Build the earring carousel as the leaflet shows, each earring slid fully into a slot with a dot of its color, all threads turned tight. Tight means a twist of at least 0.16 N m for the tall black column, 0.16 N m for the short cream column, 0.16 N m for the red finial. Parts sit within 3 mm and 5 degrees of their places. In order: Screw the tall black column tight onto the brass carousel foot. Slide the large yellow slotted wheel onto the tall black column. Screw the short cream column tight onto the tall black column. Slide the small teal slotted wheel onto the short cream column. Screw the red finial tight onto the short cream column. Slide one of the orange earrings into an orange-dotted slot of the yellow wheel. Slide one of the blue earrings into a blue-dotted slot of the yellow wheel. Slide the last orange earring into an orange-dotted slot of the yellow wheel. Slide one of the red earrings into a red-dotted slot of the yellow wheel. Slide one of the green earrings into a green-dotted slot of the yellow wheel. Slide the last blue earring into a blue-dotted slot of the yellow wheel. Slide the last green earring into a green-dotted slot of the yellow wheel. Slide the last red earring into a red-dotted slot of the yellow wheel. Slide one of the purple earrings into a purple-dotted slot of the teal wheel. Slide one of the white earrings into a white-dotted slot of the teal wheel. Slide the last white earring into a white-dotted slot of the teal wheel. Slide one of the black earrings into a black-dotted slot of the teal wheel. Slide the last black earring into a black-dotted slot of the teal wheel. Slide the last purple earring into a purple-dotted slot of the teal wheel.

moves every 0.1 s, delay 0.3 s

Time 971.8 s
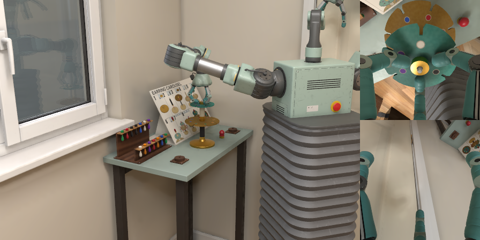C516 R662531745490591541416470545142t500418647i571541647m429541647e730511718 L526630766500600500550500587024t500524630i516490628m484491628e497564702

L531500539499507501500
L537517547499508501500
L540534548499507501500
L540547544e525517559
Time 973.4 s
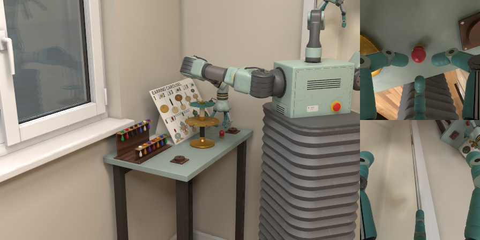C516 R663531745490591541416470545142t500418647i571541647m429541647e730511718 L553671791500600500539500592038t500528633i524486633m477486633e513584740

L500505499
L500511499
L500521499
L500526499
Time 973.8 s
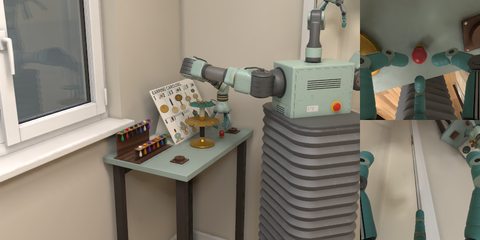C516 R663531745490591541416470545142t500418647i571541647m429541647e730511718 L553672790500600500538500592038t500528633i524486633m477486633e513584740

L500527499
L500523499
L501514499
hold
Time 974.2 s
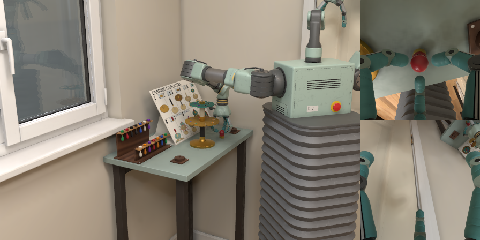C516 R663531745490591541416470545142t500418647i571541647m429541647e730511718 L553679790500600499538501592038t500528633i524486633m477486633e513589741

hold
L500499498
hold
hold
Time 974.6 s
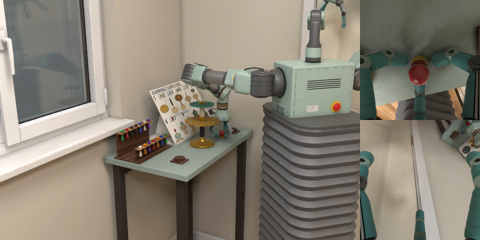C516 R663531745490591541416470545142t500418647i571541647m429541647e730511718 L553683791500600500539500592038t500528633i524486633m477486633e514591742

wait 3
L500499499
hold
hold
Lt500491500i493504500m507505500
Lt500487500i490506500m510506500
Li490506500m510506500
Lt500498498i496503497m505503497
